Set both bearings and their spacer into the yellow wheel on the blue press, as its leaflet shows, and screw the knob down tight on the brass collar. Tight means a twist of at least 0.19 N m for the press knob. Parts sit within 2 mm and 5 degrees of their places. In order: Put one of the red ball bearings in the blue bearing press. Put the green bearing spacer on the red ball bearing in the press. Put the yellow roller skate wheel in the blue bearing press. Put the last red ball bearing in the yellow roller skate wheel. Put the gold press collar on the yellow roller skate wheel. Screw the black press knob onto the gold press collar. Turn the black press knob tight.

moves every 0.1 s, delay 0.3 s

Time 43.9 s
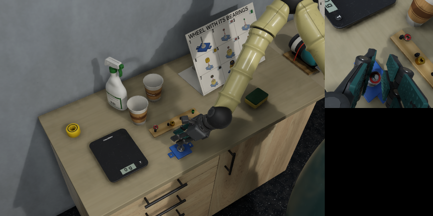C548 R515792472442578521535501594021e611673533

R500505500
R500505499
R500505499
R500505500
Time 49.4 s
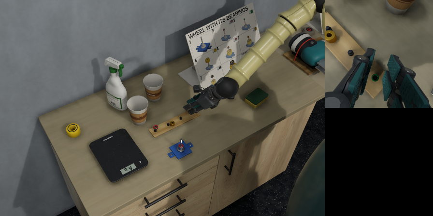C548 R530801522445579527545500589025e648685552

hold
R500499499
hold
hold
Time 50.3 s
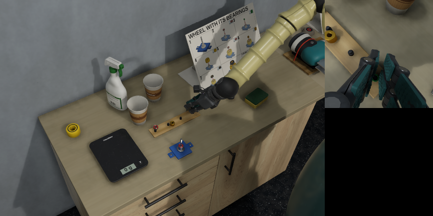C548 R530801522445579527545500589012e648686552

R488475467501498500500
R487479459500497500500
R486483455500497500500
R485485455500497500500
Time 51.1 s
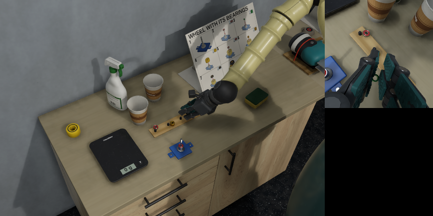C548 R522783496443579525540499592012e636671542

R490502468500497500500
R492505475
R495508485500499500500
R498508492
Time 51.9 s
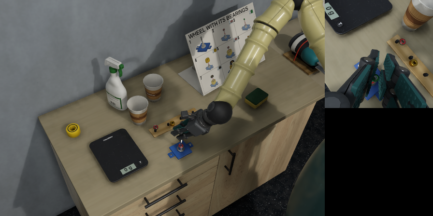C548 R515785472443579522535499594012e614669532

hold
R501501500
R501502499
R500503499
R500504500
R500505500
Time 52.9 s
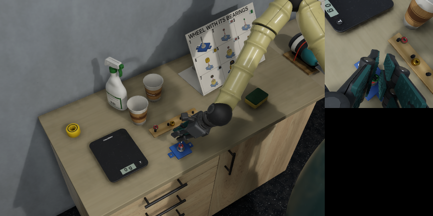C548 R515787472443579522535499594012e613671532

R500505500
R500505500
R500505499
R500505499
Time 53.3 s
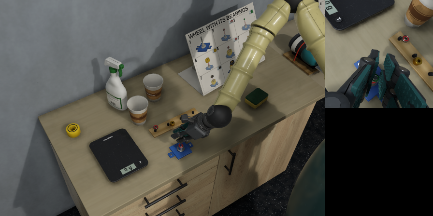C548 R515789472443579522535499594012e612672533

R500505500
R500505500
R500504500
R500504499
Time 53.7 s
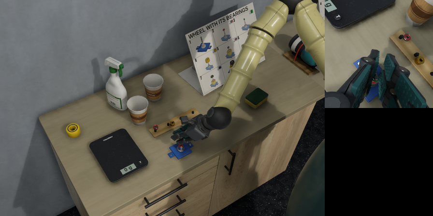C548 R515792472443579522535499594012e610674533

R500505499
R500506499
R500506500
R500505500
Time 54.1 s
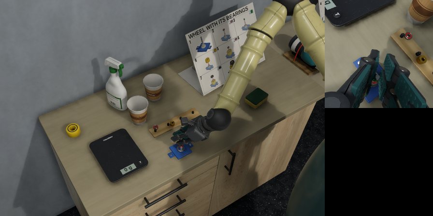C548 R515794472443579522535499594012e610675533

R500504500
R500504499
R500504499
hold
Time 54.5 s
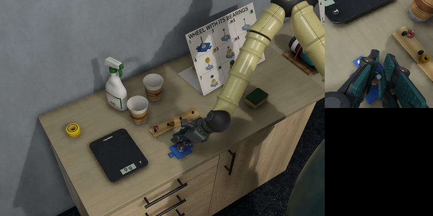C548 R515796472443579522535499594012e608677534

hold
R500500500
hold
hold
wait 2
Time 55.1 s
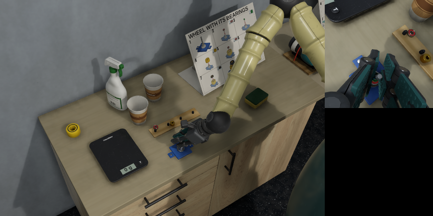C548 R515797472442579522535499594012e608678534

hold
R500500499500500500516
hold
hold
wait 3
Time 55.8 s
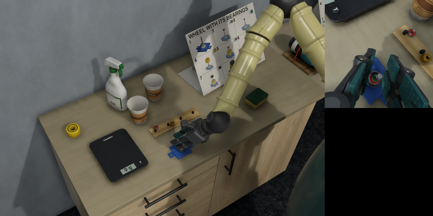C548 R515797472443579522535499594028e608679534

R499491500
R496481501
R487471502500499501500
R477467504
R464470507500499501500
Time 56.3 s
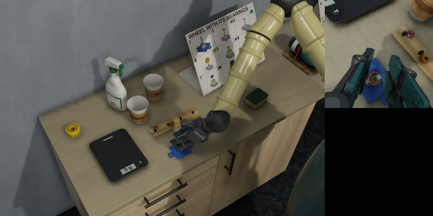C548 R515795472443579522535500594028e608678534

R455477509500498501503
R450484510501498501500
R449489510501498501511
R448493510
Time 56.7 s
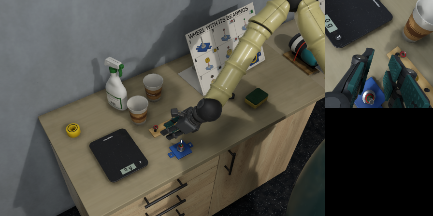C548 R503782474441578521534500594028e611670530

R447496511500498502508
R447500511
R448503511501498502508
R447504510501498503500
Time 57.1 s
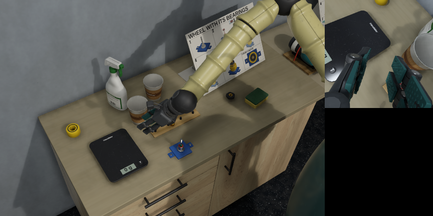C548 R481777479440577520531500595043e602669524

R448505510501498503508
R448507510
R448508511501498502508
R448509510501498502500
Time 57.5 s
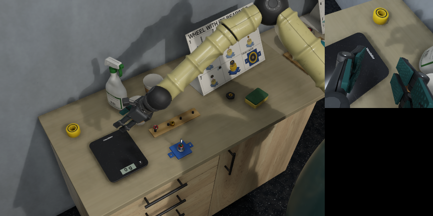C548 R458778483437576519529500596059e590675519

R448510510501498502509
R448512510501498502500
R449513510501498503500
R452514510
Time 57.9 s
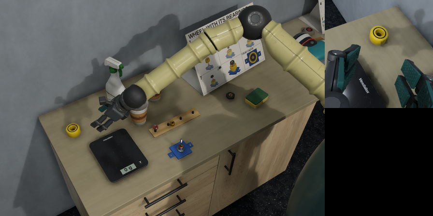C548 R435781487436575518526500597074e577686513

R456514509500499502500
R464514507500499502500
R472513505501499502500
R481510504
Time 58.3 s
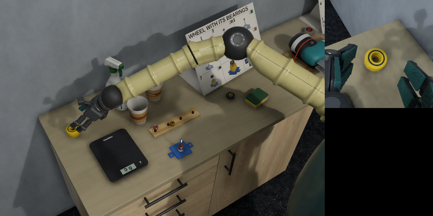C548 R413787492434573516524500597080e565702506

R488509502
hold
hold
hold
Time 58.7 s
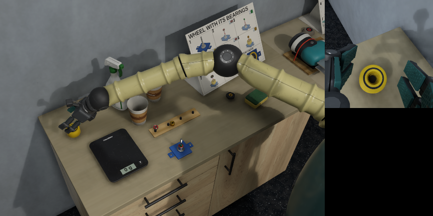C548 R402791494433572516523500597080e557716499

hold
R500509500500500500496
R500517500
R500521499
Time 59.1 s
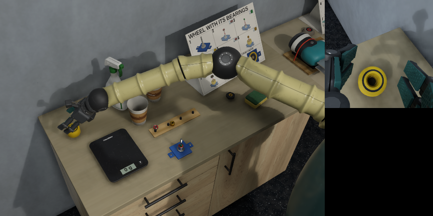C548 R402792494432572516523500597080e556718498

R500518500
R501516500
R501512500
R500508500
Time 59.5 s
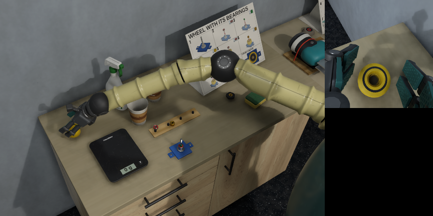C548 R402799494433572516523500597076e555721497

R500503500
hold
R501499500500500501475
hold
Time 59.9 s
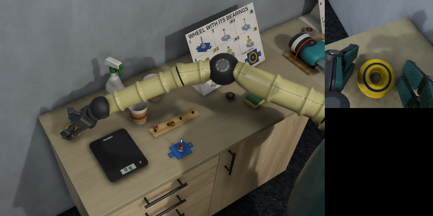C548 R402804494432572516523500597076e554724497

hold
hold
hold
R500500499500499500492
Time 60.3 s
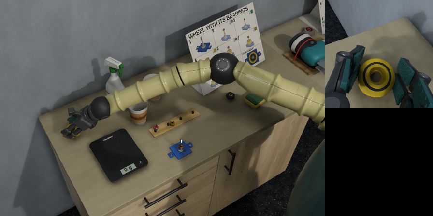C548 R402804494432571516523500597057e555724497

hold
hold
R500491500
R502482499
R515474497500501500500
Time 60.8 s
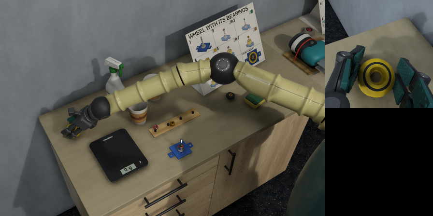C548 R402804494432571515522500598057e555724498

R529473494
R540475492500501499500
R547480491500502499500
R550484490
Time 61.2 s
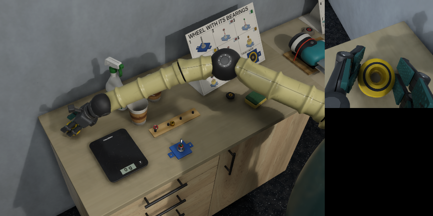C548 R404798494432571516522500597057e557718500

R551487489500502499500
R552488489
R552490489499501499500
R552491490499502499500e529473515
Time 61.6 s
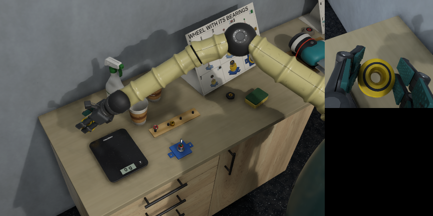C548 R423789490432571518524500597057e568697509

R552492489
R552493489500502499500
R552493489
R552494489500502499500
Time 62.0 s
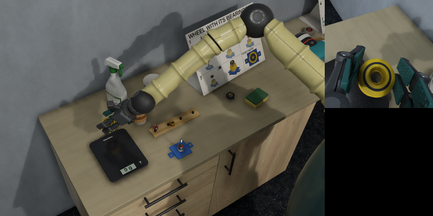C548 R446784486432571519527500596057e581684516

R552495489500502499500
R551496489500502500500
R552497489
R552498489500502499500
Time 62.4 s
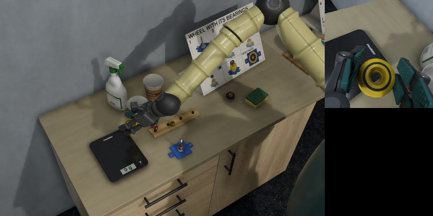C548 R468781481433571521529500596057e594677523

R552499489500502499500
R548500489500502500500
R544502491
R537504492500501499500
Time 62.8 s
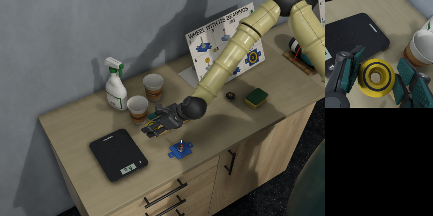C548 R491780477433571522532500595057e606673529

R530506493500501499500
R520507495
R511508497
R504505499
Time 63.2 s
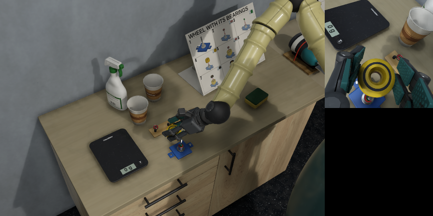C548 R510780473433571523534500594057e614672534

hold
hold
hold
R500506500
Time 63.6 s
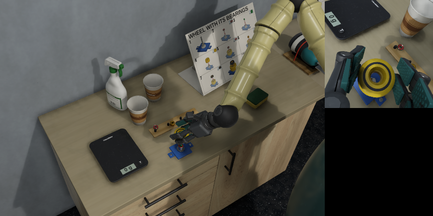C548 R516783472434571524534500594057e615674535

R501512500
R501516500e491510501
R500516499
R500516499
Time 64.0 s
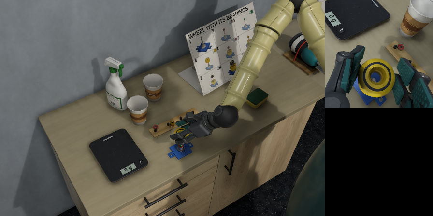C548 R516784472434571524534500594057e615674535

R500516500
R500513500
R500509500
R500504499
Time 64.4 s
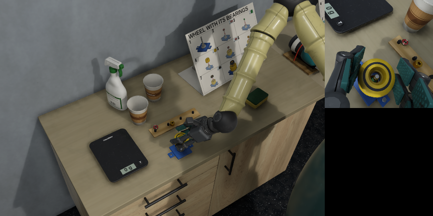C548 R516791472434571524534500594057e611679536

hold
hold
R500500500
hold
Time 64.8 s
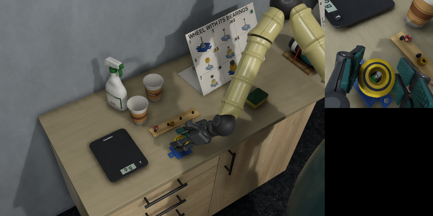C548 R516796472434571524534500594057e609683537

R500502500
R500503500
R500504500
R500505500
R500505499
R500504499
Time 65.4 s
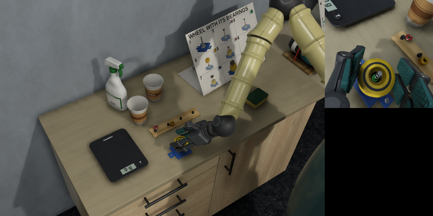C548 R516797472434571524534500594057e609683537

hold
R500501500
hold
hold
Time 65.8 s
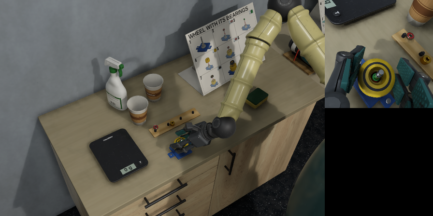C548 R516799472434571524534500594057e608685537

R500500500
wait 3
R500500500500500500519
hold
hold
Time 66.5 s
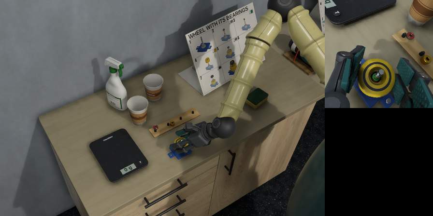C548 R516799472434571524534500594057e608685538

hold
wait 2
R499491500500502500500
R497483502501504500500
R494478506501509501500
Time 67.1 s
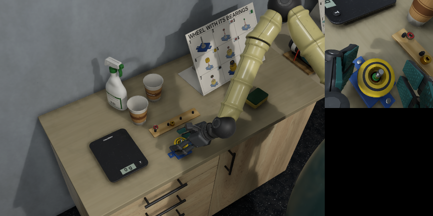C548 R516799472434571524534500594076e608685538

R491479509501514501500
R489483512502517501500
R488488513502518501493
R487493512502518501500
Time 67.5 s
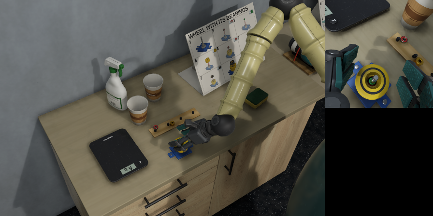C548 R515793473435571529541500591076e608681536

R488496513502519501487
R488499513502519501500
R488499513502519501494
R488500513502519501500
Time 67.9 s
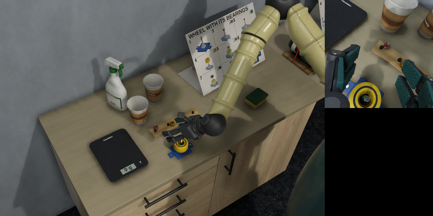C548 R510787479444569546563499578069e602678530

R488502513502519501494
R488504513503519500500
R488504512503518500493
R489504512502518501500
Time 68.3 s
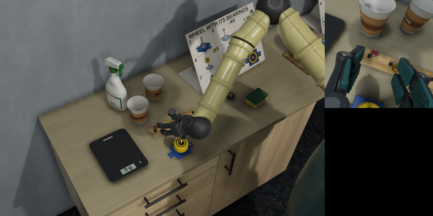C548 R504787485459567561582499557057e593679524

R489505513502519502493
R488506513502519501500
R488508512502518501500
R489508511502517501500
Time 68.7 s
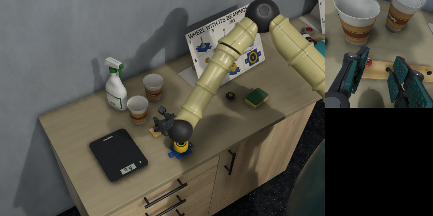C548 R499788490477565572595498532044e584684519

R491509511502516501500
R492509509502514501500
R493509507501511501500
R495508504501507501500
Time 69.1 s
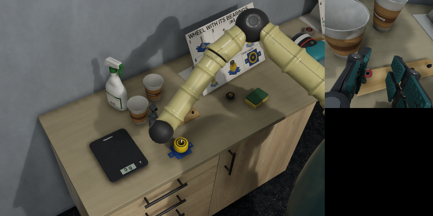C548 R494792496497563578600499505037e576691514

R497507503501505500500
hold
hold
hold
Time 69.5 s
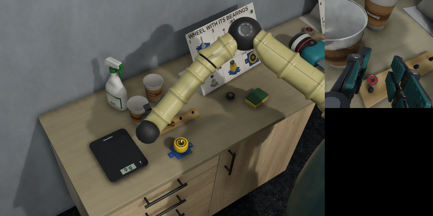C548 R491796499510562578599500487037e571697511

hold
R501508500500500501495
R502515500
R502516500
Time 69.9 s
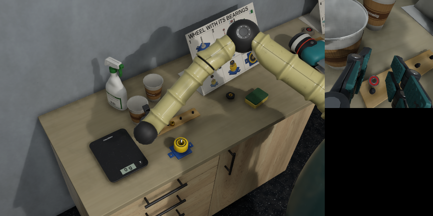C548 R491797499512561578599500485037e570698511

R501512500
R500507500
hold
hold
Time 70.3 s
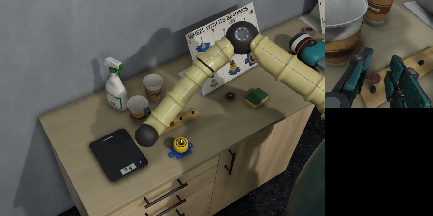C548 R491801499511561578599501485032e569701511

R500500500500500500483
hold
hold
hold
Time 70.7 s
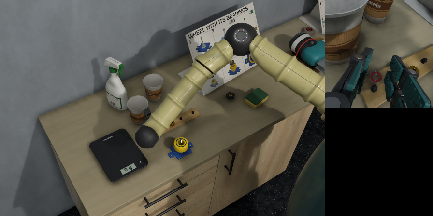C548 R491803499511561578599501485032e568702511

hold
R500500499500500500492
hold
hold
hold
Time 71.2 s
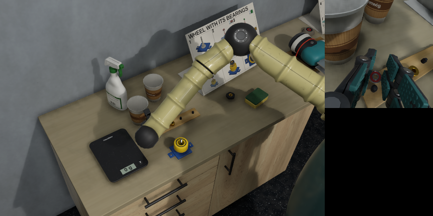C548 R491803499511561578599501485021e568702511

R501490500500499500500
R501481499500498500500
R505476495500493500500
R509478490500487500500
R511480488500483500500
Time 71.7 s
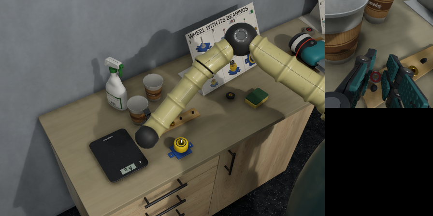C548 R491803499511561578599500485021e569701511

R512484487500482500500
R512487487500482500500
R512489487499482500500
R512490487499481499500
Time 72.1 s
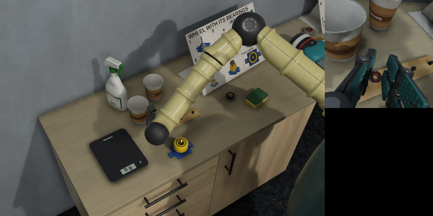C548 R495792496497561579600501503021e575691513

R512491487500481500500
R512491486500481500500
R512492486500481500500
R513493486500481500500
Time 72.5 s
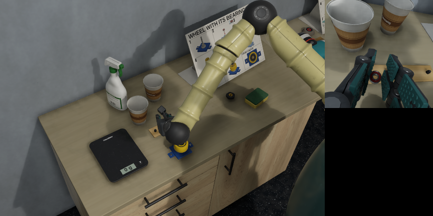C548 R500787490475562575595500531021e583682517

R513494486500481500500
R512495486500481500500
R512496486499481500500
R512496486499481500500
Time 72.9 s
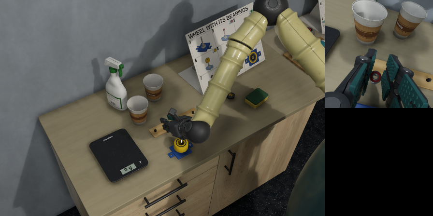C548 R504784485457561567584501554021e592676521

R513497486500481500500
R512499487500482500500
R511500488500484500500
R509502490500486500500
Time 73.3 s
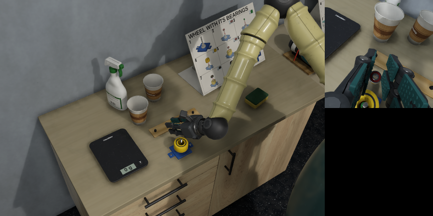C548 R511782478438561550563501578021e602673527

R507505491500488500500
R505507494499492500500
R503508497499495500500
R501505498
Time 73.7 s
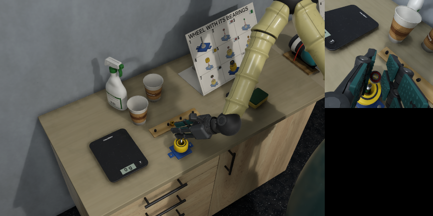C548 R516782473428561534543500590021e610673532

R500502499
hold
hold
hold
